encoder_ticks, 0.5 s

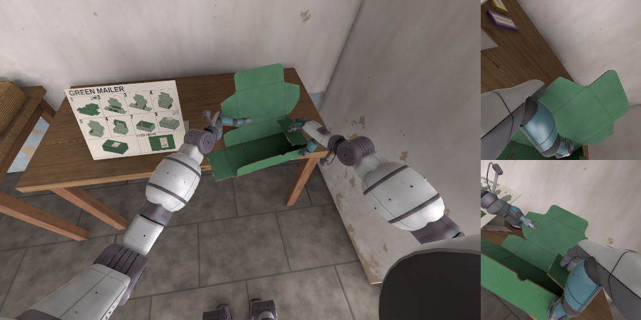R joints 6 45 -9 107 49 -29 2, 633 -329 89, 39 24 -89, 87 23 44, 91, tips 22 4 153, 30 116 155, 6 115 154. L joints 32 12 -33 86 39 -29 85, 765 -115 134, 23 -96 -15, -89 -27 38, 70, tips 21 -13 153, 29 -103 155, 6 -103 154. Torso joints 555. Base. Camera 117 -12 744, 57 -8 -82, -14 -99 0
2118,2562,1941,3270,2601,1721,2070,91,22,4,153,30,116,155,6,115,154,2413,2180,1672,3022,2488,1712,3014,70,21,-13,153,29,-103,155,6,-103,154,555,0,0,2048

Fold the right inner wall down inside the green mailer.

2155,2594,1897,3253,2649,1703,2037,78,21,13,154,30,108,155,6,110,154,2494,2303,1518,3050,2676,1764,2832,69,21,-13,153,30,-103,155,6,-102,154,555,0,0,2048
